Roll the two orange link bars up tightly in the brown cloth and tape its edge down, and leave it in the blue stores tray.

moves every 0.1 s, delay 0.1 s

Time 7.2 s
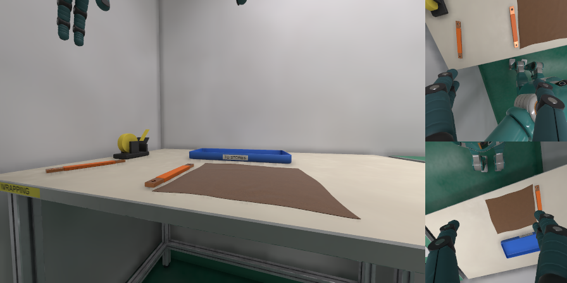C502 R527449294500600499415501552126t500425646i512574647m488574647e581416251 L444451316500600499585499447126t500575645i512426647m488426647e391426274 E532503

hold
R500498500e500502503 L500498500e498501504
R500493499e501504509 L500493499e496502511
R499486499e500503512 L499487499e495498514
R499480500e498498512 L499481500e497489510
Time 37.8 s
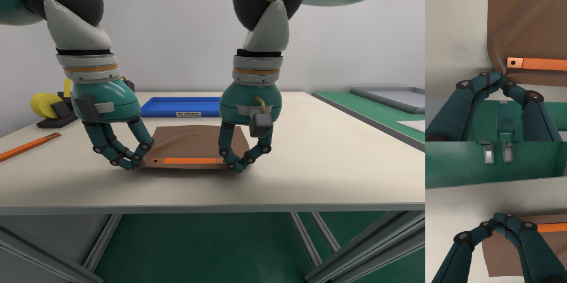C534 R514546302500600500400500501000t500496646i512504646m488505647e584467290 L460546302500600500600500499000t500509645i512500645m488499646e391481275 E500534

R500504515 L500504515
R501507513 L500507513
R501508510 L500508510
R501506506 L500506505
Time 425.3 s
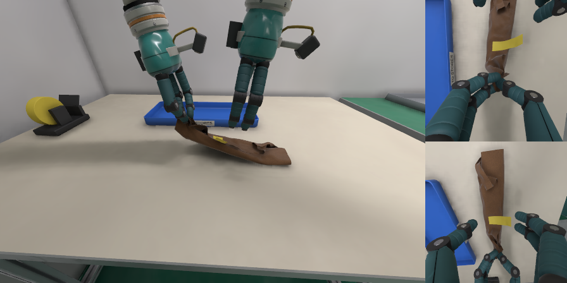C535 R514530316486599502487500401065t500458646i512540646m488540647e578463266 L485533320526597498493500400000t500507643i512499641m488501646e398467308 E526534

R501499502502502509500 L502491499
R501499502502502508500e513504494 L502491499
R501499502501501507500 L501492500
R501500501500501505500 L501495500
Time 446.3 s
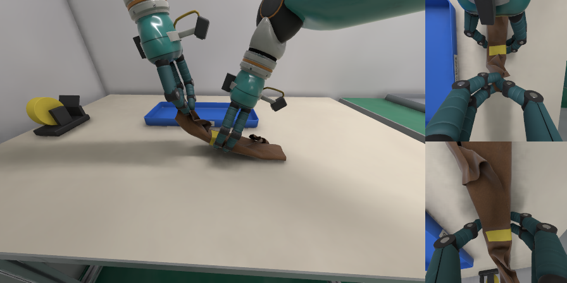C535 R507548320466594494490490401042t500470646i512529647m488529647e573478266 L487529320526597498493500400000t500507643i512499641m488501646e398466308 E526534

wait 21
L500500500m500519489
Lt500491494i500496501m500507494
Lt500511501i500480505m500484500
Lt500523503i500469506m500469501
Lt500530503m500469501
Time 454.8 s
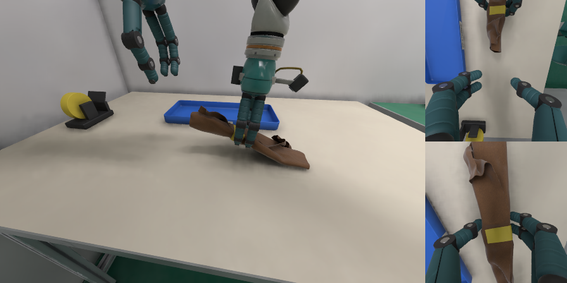C534 R519545317491599491476489404042t500470646i512529647m488528646e571469266 L477512322509600498482500402050t500534645i512468647m488467647e399457309 E526534

R518499494500505499500 L519500502500505500500 B500500523
R519499494499505500500 L520500502500505500500 B500500524
R519498494499505500500e517495493 L520499501500505500500 B500500524
R518498494500505500500e517494492 L520499500500505500500 B500500524
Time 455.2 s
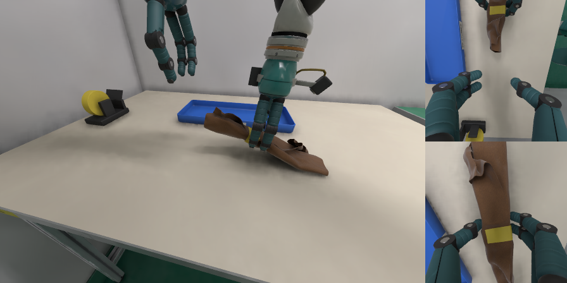C535 R527545314491599491470489405042t500470646i512529647m488528646e579469265 L485513321509600498477500403050t500534645i512468647m488467647e406461311 E526534

R518498493500504500500e517496492 L520500500500504500500 B500500524
R518499493500504500500e517497491 L520501499501504500500 B500500524
R518499493500505500500e516497491 L519500499501505500500 B500500524
R517498493500505500500e516497491 L518500499500505500500 B499500523
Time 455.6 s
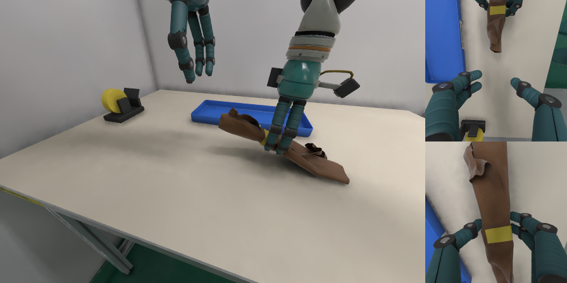C534 R533543313491599492465490407042t500470646i512529647m488528646e585465263 L492510323509600498471500404050t500534645i512468647m488467647e414459316 E526534

R516498492500504500500e515498491 L518500499500504500500 B499500522
R515499492499504500500e514498492 L517500498500504500500 B500500520
R514498494500504500500e512496492 L516499498500504500500 B500500519
R513499494500503500500 L515501498500504500500 B500500518
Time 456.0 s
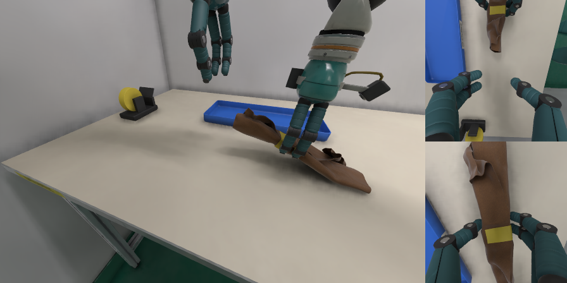C534 R540542309490599493456489411042t500470646i512529647m488528646e590464257 L500510322508600497463500407050t500534645i512468647m488467647e421460320 E526534

R512497494500503500500 L514499498500503500500 B500500517
R510499494499503500500 L511500498500503500500 B500500515
R509499495500503500500 L510500499 B500500513
R508499496500502500500 L509500499500502500500 B500500511
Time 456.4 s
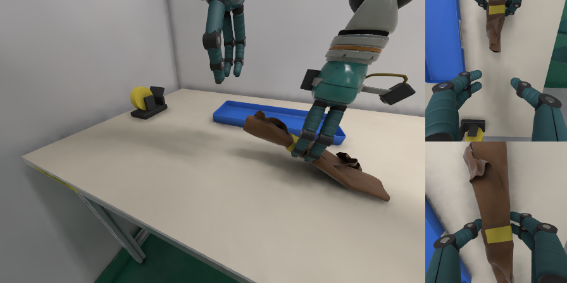C534 R546544312490599493452489413042t500470646i512529647m488528646e596464259 L506511327508600496458500409050t500534645i512468647m488467647e428462326 E526534

R506499496 L507500498500502500500 B500500508
R504499497500501499500 L505500499 B500500506
R503498498 L503499499 B500500504
R502498499500501500500
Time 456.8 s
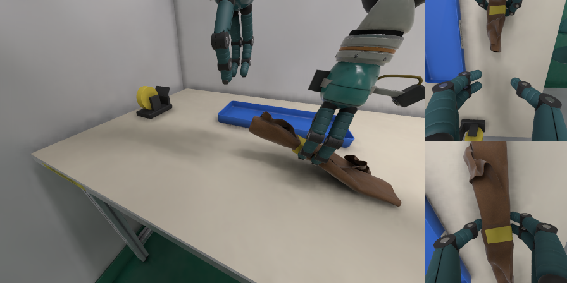C535 R545543306490599494450490414042t500470646i512529647m488528646e595464253 L506511323508600496456500410050t500534645i512468647m488467647e427462322 E526534

hold
L500500500
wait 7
R500498500 L500499500
R500497500 L500498500
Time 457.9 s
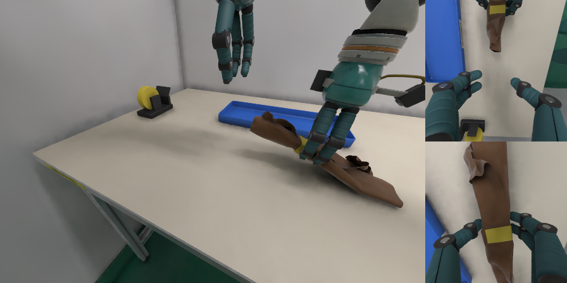C535 R545543306490599494450490414042t500470646i512529647m488528646e595464252 L506511322508600496456500410050t500534645i512468647m488467647e428462323 E526534

Re504501501 Le500502503
R500497500e506504502 Le501506505
Re508507503 L500500499e501510507
Re509505503 L501495500e502509507
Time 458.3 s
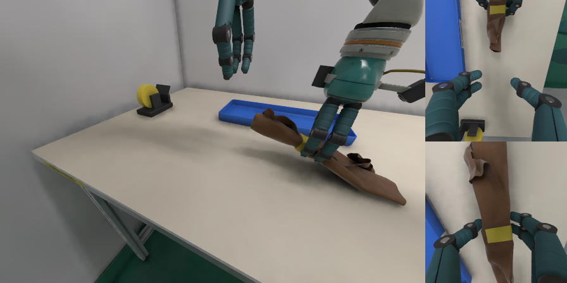C535 R545542306489599494450489414042t500470646i512529647m488528646e596464253 L506510323508600496456499410050t500534645i512468647m488467647e428462324 E526534

Re509509504 Le502513508
Re509511504 Le503514508
R500496500e509511503 Le503514508
Re508512503 Le504515507
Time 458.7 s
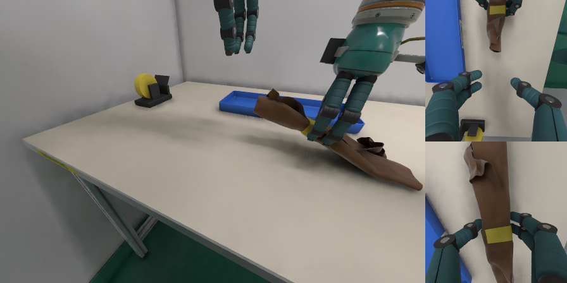C534 R548535310490599494450490414042t500470646i512529647m488528646e603461259 L509502326508600496457500410050t500534645i512468647m488467647e432461330 E526534

R500497499e507512503 Le504515506
Re506513503 L500499499e505515506
R500499499e505514503 Le505516505
Re504513502 L500500500e505514504
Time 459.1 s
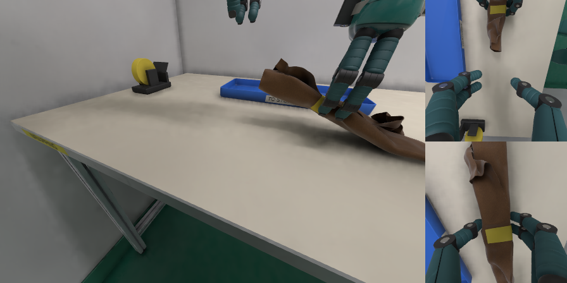C534 R550522307490599494449490415042t500470646i512529647m488528646e607454256 L511489324508600496455500411050t500534645i512468647m488467647e436454332 E526534

Re503511502 Le504512503
R499499500e502510502 L500500500e504510502
Re501508501 Le503509503
Re501504500 L500500500e502506502
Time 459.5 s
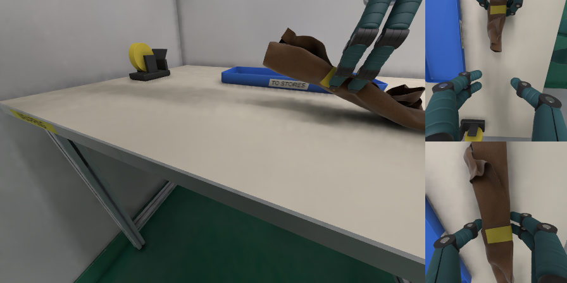C535 R552509308490599494451490414042t500470646i512529647m488528646e611447260 L512477324508600496457500410050t500534645i512468647m488467647e439446332 E526534

R500500500 Le501505501
L500502500
R500499500
hold
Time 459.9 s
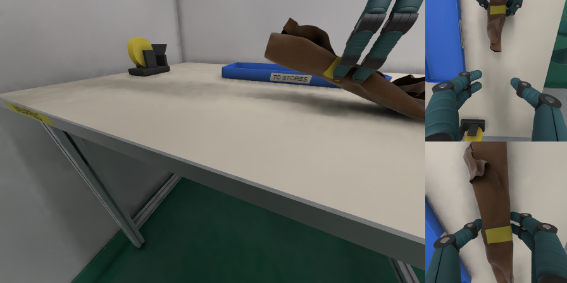C534 R552507308490599494449490414042t500470646i512529647m488528646e611446259 L513475325508600496456500410050t500534645i512468647m488467647e441447334 E526534

hold
hold
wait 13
E496497
E476480
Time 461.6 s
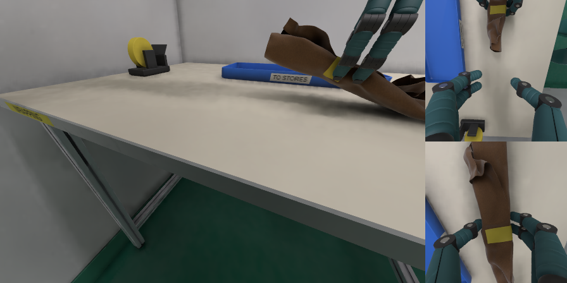C534 R552508308490599494449490414042t500470646i512529647m488528646e611446259 L513475325508600496456500410050t500534645i512468647m488467647e441447334 E526534

E446454
E418430
E407420
E418430
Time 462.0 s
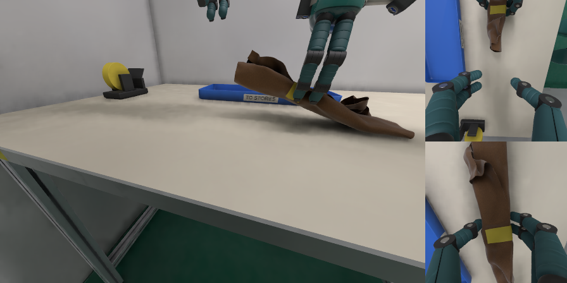C528 R542511312491599493462490408042t500470646i512529647m488528646e607449272 L500478323508600497469500405050t500534645i512468647m488467647e428450322 E516526

E447455
hold
hold
hold
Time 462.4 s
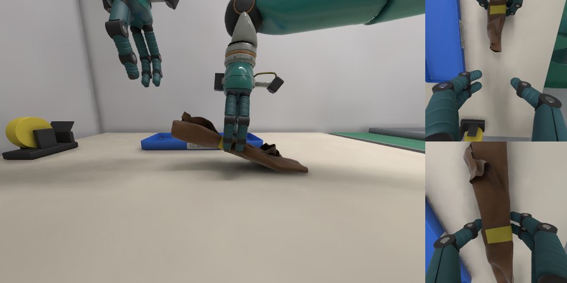C513 R511517321493599490491490401042t500470646i512529647m488528646e585455302 L468484319509600500499500400050t500534645i512468647m488467647e399456296 E499512

hold
hold
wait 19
R500499500500500503500 L505508501500500492500t500501500i500498500m500499500e490504494
R501499500500500506500 L510516502500501484500
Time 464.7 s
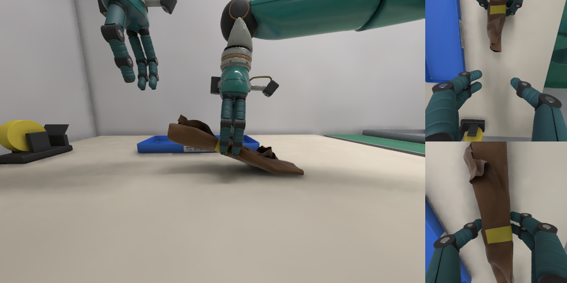C512 R509517321493599490493490401042t500470646i512529647m488528646e584456303 L467484318510600500501500400050t500534645i512468647m488467647e398456294 E499512

R501499500500500507500 L512519502500501481500
R501498500501500507500 L513518502500501481500
R501499500501500507500 L513519502500501482500
R501500500500500507500 L512519501501501484500
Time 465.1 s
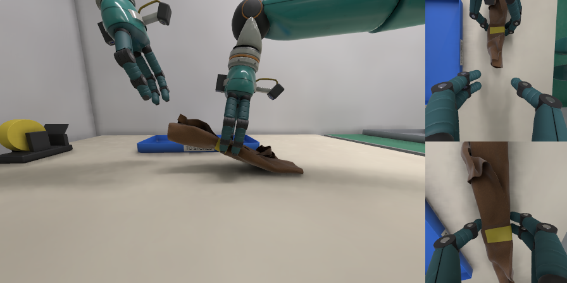C512 R509516321483598491494490401042t500470646i512529647m488528647e589457302 L473492319536593499500499400052t500535645i512466647m488466647e391463290 E499512

R501500500500500505500 L511519501501500490500
L510518501
L510518500
L510518500
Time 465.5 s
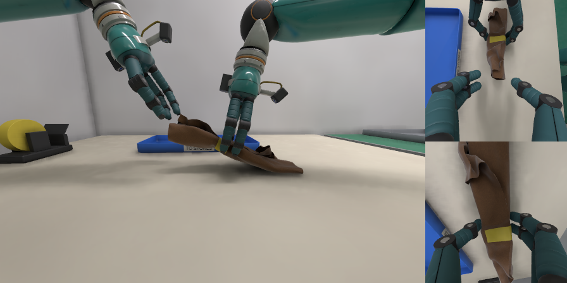C512 R510517321478597492494490401042t500470646i512529647m488528647e593459300 L478500320547588500499500400052t500535645i512466647m488466647e387471288 E499512

L510519500
L509517500
L505511500
hold
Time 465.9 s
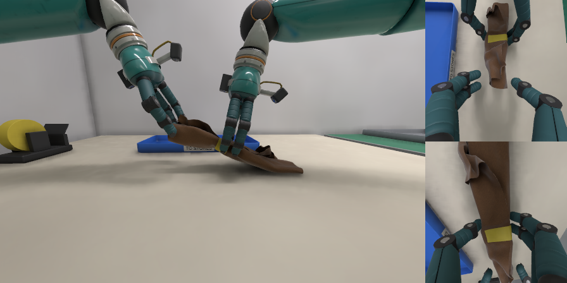C512 R509517321478597491494490401042t500470646i512529647m488528647e593459300 L482507319547588500499500400052t500535645i512466647m488466647e390475289 E499512

hold
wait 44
Lt500495500i500505500m500505500
hold
Lt500495500i500505500m500505500
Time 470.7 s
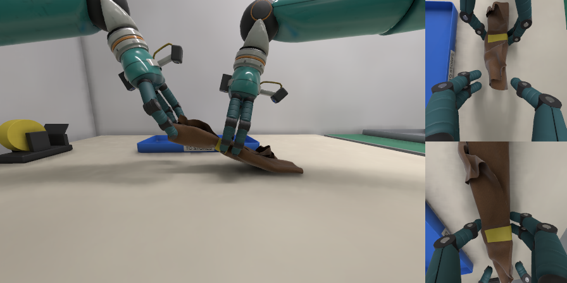C512 R509517321478597491494490401042t500470646i512529647m488528647e593459300 L482507320547588500499500400048t500533645i512468647m488468647e390476289 E499512

Lt500495500i500505500m500505500
Lt500495500i500506500m500505500
Lt500495500i500506500m500505500
Lt500495500i500506500m500505500
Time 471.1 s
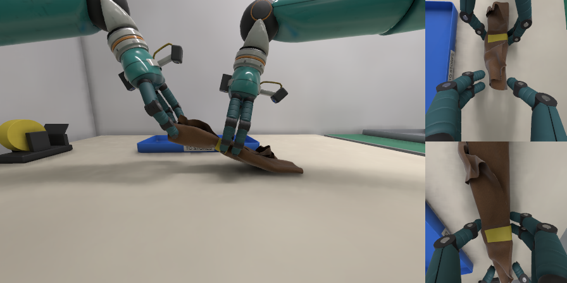C512 R509517321478597491494490401042t500470646i512529647m488528647e593459300 L482507320547588500499500400034t500526645i512475647m488474647e390476289 E499512

Lt500495500i500506500m500505500
Lt500495500i500506500m500505500
Lt500495500i500506500m500505500
Lt500495500i500506500m500505500
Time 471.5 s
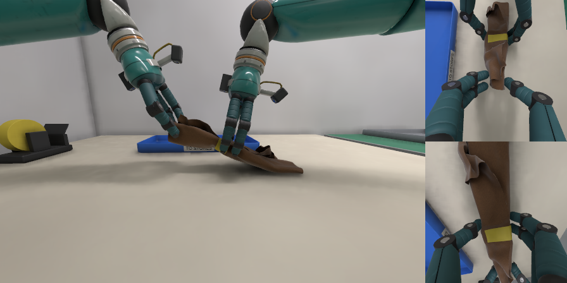C512 R509517321478597491494490401042t500470646i512529647m488528647e593459300 L482507320547588500499500400024t500521645i512481647m488479647e390476289 E499512

Lt500495500i500506500m500505500
Lt500495500i500506500m500505500
Lt500495500i500506500m500505500
Lt500495500i500506500m500505500
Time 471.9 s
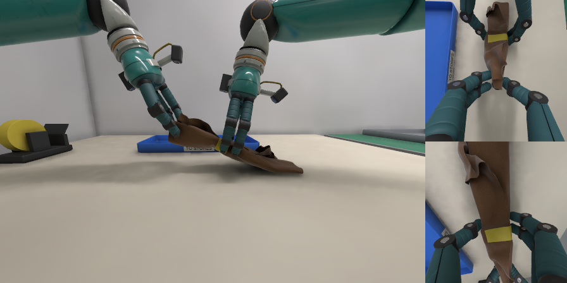C512 R509517321478597491494490401042t500470646i512529647m488528647e593459300 L482507320547588500499500400012t500515645i512487647m488485647e390476289 E499512

Lt500495500i500506500m500505500
Lt500495500i500506500m500505500
Lt500495500i500506499m500505500
Lt500495500i500507499m500505500
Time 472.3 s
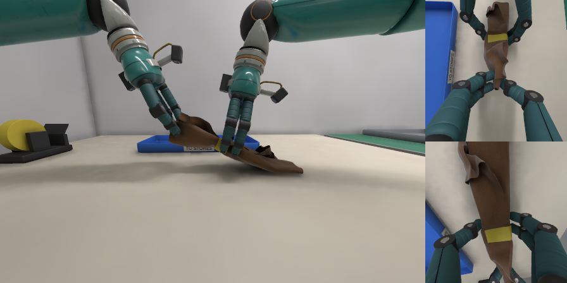C512 R509517321478597491494490401042t500470646i512529647m488528647e593459300 L482507320547588500499500400000t500509646i512494647m488491647e390476289 E499512

Lt500495500m500506500
Lt500494499m500506499
Lt500498499m500507499
Lt500490495i500510496m500508496
Lt500481490i500516492m500514493
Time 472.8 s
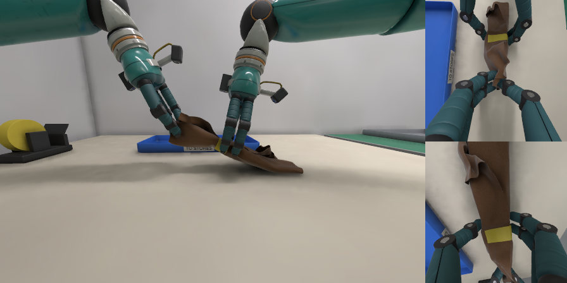C512 R509517321478597491494490401042t500470646i512529647m488528647e593459300 L482507320547588500499500400000t500509647i512495648m488494648e390476289 E499512

Lt500473485i500522488m500519489
Lt500474485
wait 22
R500498500
R500494500
R500490500
R500488500 L499500500
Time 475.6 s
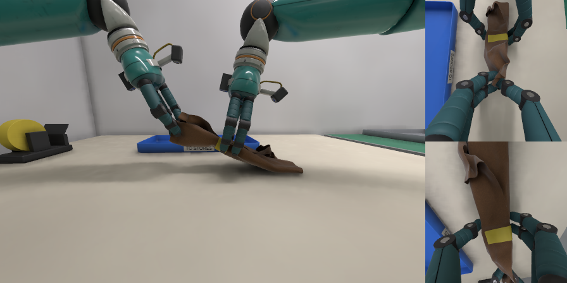C512 R509516321478597491495490401042t500470646i512529647m488528647e593459300 L482507320547588500499500400000t500506646i512496648m488497646e390476289 E499512

R500487500
R501486500 L499501500
R501486500
R500486500 L498501499
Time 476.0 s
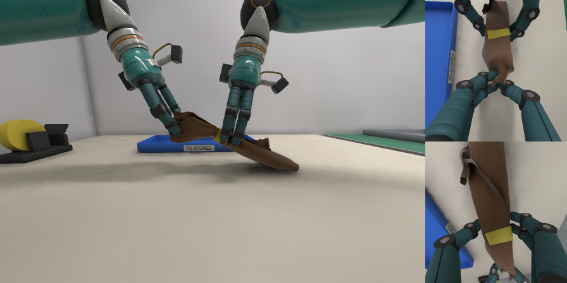C512 R509512321478597491495490401042t500470646i512529647m488528647e592457300 L482507320547588500499500400000t500506646i512496648m488497646e390476289 E499512

R500486500 L498501499
R500487500
R501487500 L499502500
R501491500
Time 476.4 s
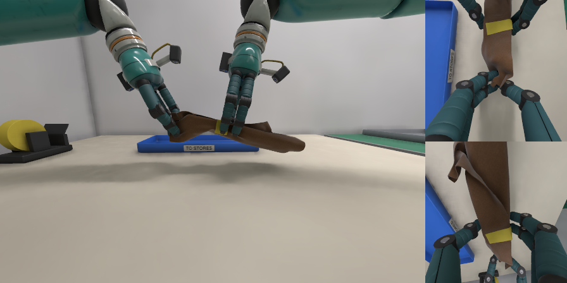C512 R509507321478597491495490401042t500470646i512529647m488529647e592455300 L481507320547588500500500400000t500506646i512496648m488497646e389476289 E499512

L499501500
hold
hold
hold
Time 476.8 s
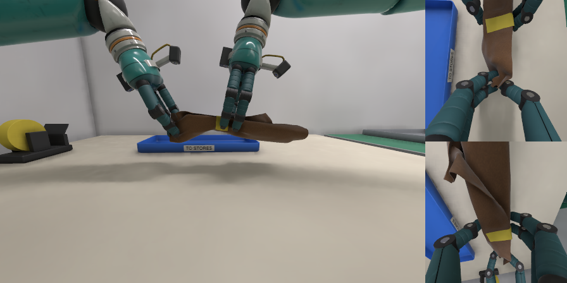C512 R509505321478597492494490401042t500470646i512529647m488528647e592454300 L481508320547588500499500400000t500506646i512496648m488497646e389476289 E499512

hold
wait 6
R493495513502499500500 L493499513502500500500
R486493527504499500500e481495507 L486496527503500500500
R482493533504499501500e477495508 L482496533504499500500e498494499
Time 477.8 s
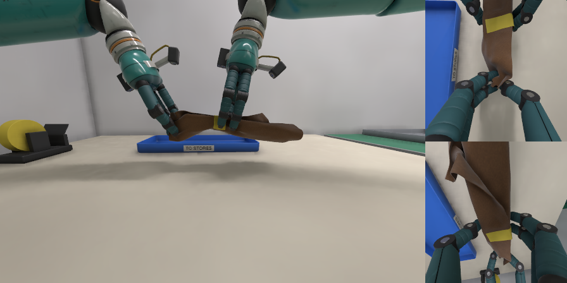C512 R506504327478597494495493400042t500470646i512529647m488528647e588453302 L478507325547588502500502400000t500506646i512496648m488497646e389476289 E499512

R483494534505499501500 L483496533505499500500
R484494533505499500500 L484496533505499501500
R484493533505500500500 L484496533505499501500
R484494533505500501500 L485497533505499500500
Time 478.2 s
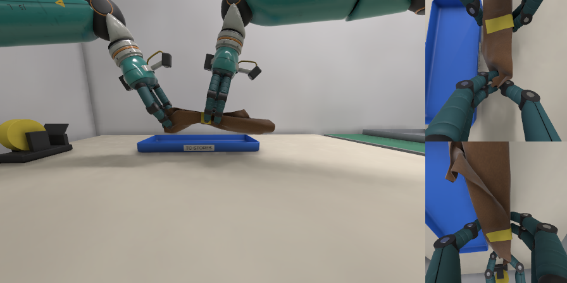C512 R500502341478598500496499400042t500470646i512529647m488528647e577453305 L472505340547588508501509400000t500506646i512496648m488497646e389474289 E499512

R486496533505500501500 L486498532505500500500
R488498532505500501500e477498504 L488500531505500500500
R490499531505500500500 L490502531505500501500
R491499531506500500500 L490503531505500501500
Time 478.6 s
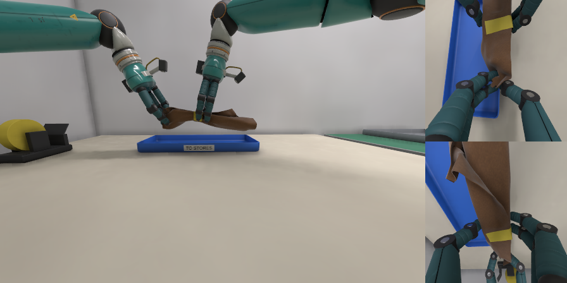C512 R495502353478597505496504400042t500470646i512529647m488529647e569453307 L467504352547587514501515401000t500506646i512496648m488497646e391474291 E499512

R491500531506500500500 L491503530505500500500
R491501530505500501500 L491504530505500500500
R492502527505500501500 L492506528504500500500
R495506519504500500500 L494509520503499500500
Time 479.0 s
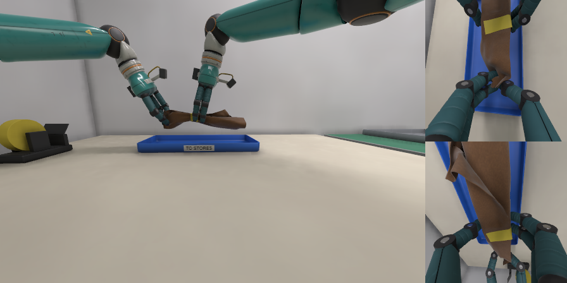C512 R491504367478597512497511401041t500470646i512529647m488529647e558455308 L463506366547586519501522402000t500506646i512496648m488497646e396475294 E499512

R497509511 L497512511
R499513505 L499515504501500501500
R500513502 L500516501
R500508500 L500510500
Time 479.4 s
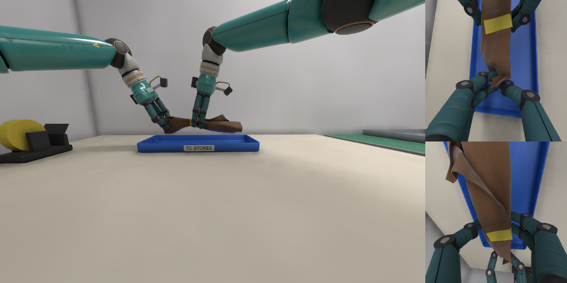C512 R490510371478597514497514401041t500470645i512529647m488529647e553459308 L462512370547586521501524403000t500506646i512496648m488498646e398478295 E499512

hold
L500500499
hold
hold
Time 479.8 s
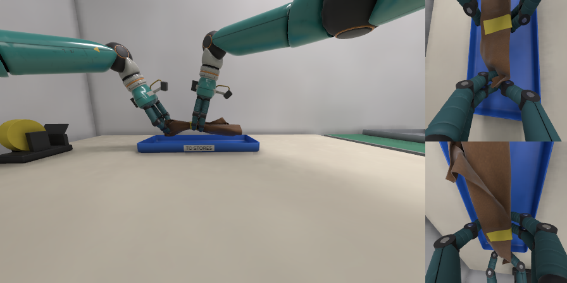C512 R490511371478596514497514401041t500470645i512529647m488529647e553459308 L462513370547586521501524403000t500506646i512496648m488498646e398478295 E499512

hold
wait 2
R501503499499500499500 L500504499499500500500
R501508499498500498500 L500508499498500500500
R500511498497500498500 L501511498497500500500
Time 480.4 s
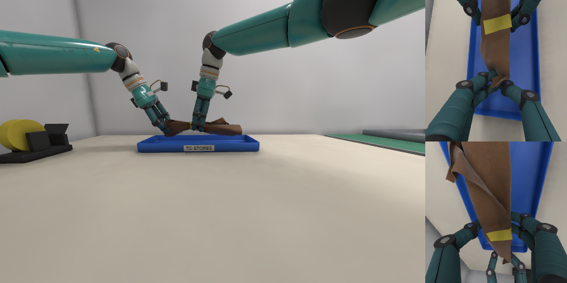C512 R490511371478597514497514401041t500470645i512529647m488529647e553459308 L462514370547586521501523403000t500506646i512496648m488498646e398478295 E499512

R499510498497500497500 L501510498497500500500
R499510498496500497500 L500509498497500500500
R500510499497500497500 L500509498497500500500
R500511499497500497500 L501510498496500500500
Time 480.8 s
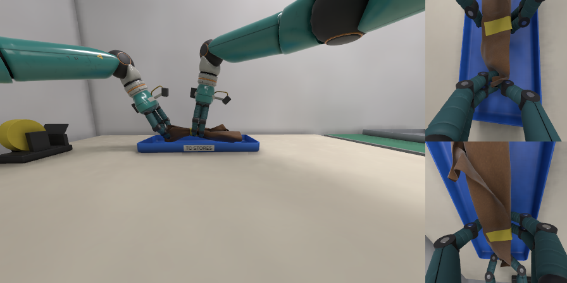C512 R490517370482598509497509400041t500470645i512529647m488528647e548462308 L462518369547587517501519402000t500506646i512496648m488498646e399480295 E499512

R500512498497500497500 L501509498496500500500
R500511498497501497500 L500509499497500500500
R500510498497501496500 L500509499497500500500
R500505499
